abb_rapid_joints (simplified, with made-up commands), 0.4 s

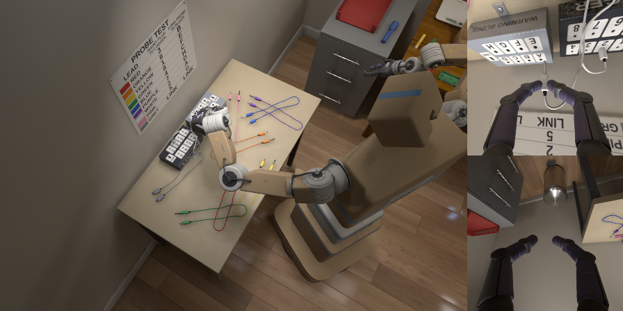R joints 120 69 -113 139 -61 -27 55, 427 -318 165, 67 12 -73, -17 99 1, 24, tips 0 -21 146, 0 20 147. L joints 63 50 -35 81 -71 -47 21, 597 474 153, 68 20 -71, -35 93 -7, 5, tips 0 11 145, 0 -11 146. Torso joints 451. Base. Camera -181 687 1389, 39 -19 -90, -47 -88 -2
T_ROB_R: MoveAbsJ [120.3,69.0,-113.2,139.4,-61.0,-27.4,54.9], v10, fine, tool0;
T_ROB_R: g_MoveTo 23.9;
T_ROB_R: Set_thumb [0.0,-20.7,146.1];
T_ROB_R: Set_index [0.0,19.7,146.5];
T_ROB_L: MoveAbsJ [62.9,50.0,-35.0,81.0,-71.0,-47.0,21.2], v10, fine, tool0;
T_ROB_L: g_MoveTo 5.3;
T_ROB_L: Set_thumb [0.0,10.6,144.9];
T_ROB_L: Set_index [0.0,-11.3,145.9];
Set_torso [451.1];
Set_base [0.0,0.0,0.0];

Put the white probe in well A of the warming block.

T_ROB_R: MoveAbsJ [120.4,69.2,-113.2,139.5,-61.0,-27.3,54.8], v10, fine, tool0;
T_ROB_R: g_MoveTo 24.0;
T_ROB_R: Set_index [0.0,20.1,147.0];
T_ROB_L: MoveAbsJ [67.7,43.3,-41.2,63.9,-57.5,-44.7,3.1], v200, fine, tool0;
T_ROB_L: g_MoveTo 0.0;
T_ROB_L: Set_thumb [0.0,-12.0,132.3];
T_ROB_L: Set_index [0.0,22.6,124.9];
Set_base [0.1,0.0,0.0];
